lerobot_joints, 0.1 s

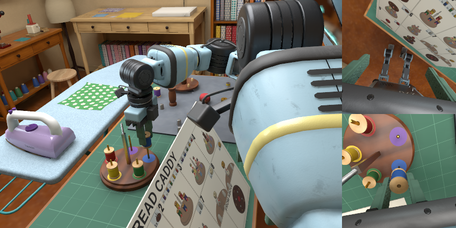R joints -41 124 81 94 100 -95 -113, 536 -353 109, 0 -1 -100, -50 -87 0, 31. L joints 144 18 -64 102 -59 115 -83, 362 54 299, 0 0 -100, 0 -100 0, 110. Torso joints 355. Base. Camera 492 327 592, -5 -86 -52, -99 10 -7
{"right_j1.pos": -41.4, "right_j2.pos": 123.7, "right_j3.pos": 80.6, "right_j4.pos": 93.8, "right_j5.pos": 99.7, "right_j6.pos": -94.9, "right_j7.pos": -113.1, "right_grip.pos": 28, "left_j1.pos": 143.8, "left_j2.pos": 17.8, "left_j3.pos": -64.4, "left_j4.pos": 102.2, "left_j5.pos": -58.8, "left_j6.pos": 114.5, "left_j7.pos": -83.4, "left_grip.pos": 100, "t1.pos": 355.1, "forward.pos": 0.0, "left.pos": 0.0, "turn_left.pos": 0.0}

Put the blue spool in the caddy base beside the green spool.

{"right_j1.pos": -43.6, "right_j2.pos": 123.4, "right_j3.pos": 80.1, "right_j4.pos": 94.5, "right_j5.pos": 98.3, "right_j6.pos": -92.6, "right_j7.pos": -112.8, "right_grip.pos": 24, "left_j1.pos": 143.8, "left_j2.pos": 17.7, "left_j3.pos": -64.4, "left_j4.pos": 102.1, "left_j5.pos": -58.8, "left_j6.pos": 114.6, "left_j7.pos": -83.5, "left_grip.pos": 100, "t1.pos": 354.6, "forward.pos": -0.2, "left.pos": -0.1, "turn_left.pos": 0.0}
